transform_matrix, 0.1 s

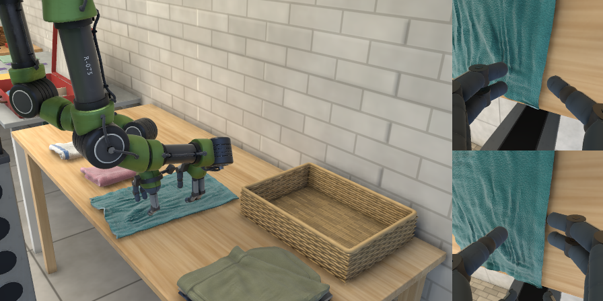R 425 -93 96, -5 36 -93, 1 -93 -36, 42, tips 0 -30 145, 12 29 147, -12 29 147. L 287 -85 96, 7 37 -93, -6 -93 -37, 42, tips 0 30 146, 12 -29 146, -12 -29 146. Base. Camera -262 -1109 777, 59 70 -41, 77 -63 2
right matrix: 0.999 0.005 -0.053 0.425 0.024 -0.931 0.364 -0.093 -0.047 -0.364 -0.930 0.096; gripper: 0.042; thumb: 0.000 -0.030 0.145; index: 0.012 0.029 0.147; middle: -0.012 0.029 0.147
left matrix: 0.996 -0.057 0.074 0.287 -0.080 -0.927 0.367 -0.085 0.048 -0.371 -0.927 0.096; gripper: 0.042; thumb: 0.000 0.030 0.146; index: 0.012 -0.029 0.146; middle: -0.012 -0.029 0.146
base: 0.000 0.000 0.000

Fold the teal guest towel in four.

right matrix: 0.991 0.099 -0.089 0.426 0.123 -0.939 0.322 -0.091 -0.051 -0.330 -0.942 0.096; gripper: 0.045; thumb: 0.000 -0.032 0.145; index: 0.012 0.030 0.147; middle: -0.012 0.031 0.146
left matrix: 0.981 -0.134 0.137 0.292 -0.171 -0.936 0.307 -0.069 0.087 -0.324 -0.942 0.096; gripper: 0.045; thumb: 0.000 0.031 0.146; index: 0.012 -0.031 0.146; middle: -0.012 -0.031 0.146
